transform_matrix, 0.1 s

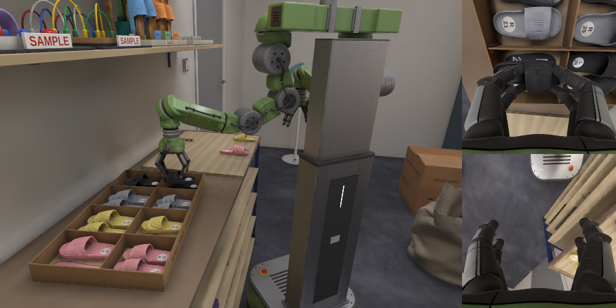R 355 -155 163, 0 0 -100, 0 100 0, 126, tips 18 -74 147, 18 74 147, -18 74 147, -18 -74 147. L 102 587 96, 0 0 -100, 49 87 0, 41, tips 18 28 146, 18 -29 146, -18 -31 146, -18 28 146. Base. Camera -937 809 575, 85 -38 -36, -40 -92 1
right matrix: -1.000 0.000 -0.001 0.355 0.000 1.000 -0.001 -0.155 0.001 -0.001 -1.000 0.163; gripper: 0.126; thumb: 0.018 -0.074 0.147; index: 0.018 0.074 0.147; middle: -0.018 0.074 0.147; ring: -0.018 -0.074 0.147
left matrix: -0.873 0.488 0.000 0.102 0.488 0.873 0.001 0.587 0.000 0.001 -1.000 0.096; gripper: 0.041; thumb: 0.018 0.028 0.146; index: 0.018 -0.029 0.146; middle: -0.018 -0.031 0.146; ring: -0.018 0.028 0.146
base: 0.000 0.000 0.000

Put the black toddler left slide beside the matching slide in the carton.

left matrix: -0.877 0.480 0.000 0.102 0.480 0.877 -0.001 0.586 0.000 -0.001 -1.000 0.088; gripper: 0.026; thumb: 0.018 0.026 0.145; index: 0.018 -0.026 0.145; middle: -0.018 -0.027 0.146; ring: -0.018 0.025 0.145
